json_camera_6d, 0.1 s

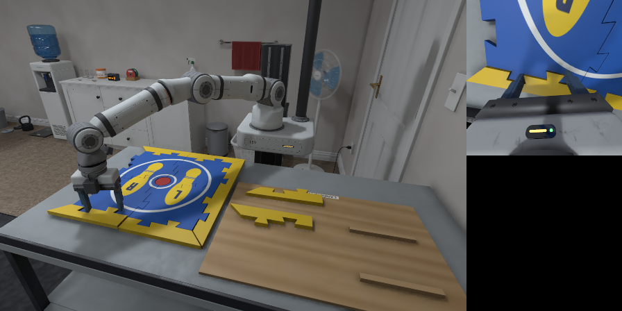R -382 152 751, -1 89 45, 100 -2 6, 83. Base. Camera 502, 0 -89 -45
{"arm": {"position": [-0.382, 0.152, 0.751], "rotation": [-0.068, -0.452, 0.889, 0.998, -0.023, 0.065], "gripper": 0.083}, "base": [0.000, 0.000, 0.000]}

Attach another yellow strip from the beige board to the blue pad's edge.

{"arm": {"position": [-0.382, 0.152, 0.752], "rotation": [-0.068, -0.451, 0.890, 0.998, -0.022, 0.065], "gripper": 0.098}, "base": [0.000, 0.000, 0.000]}
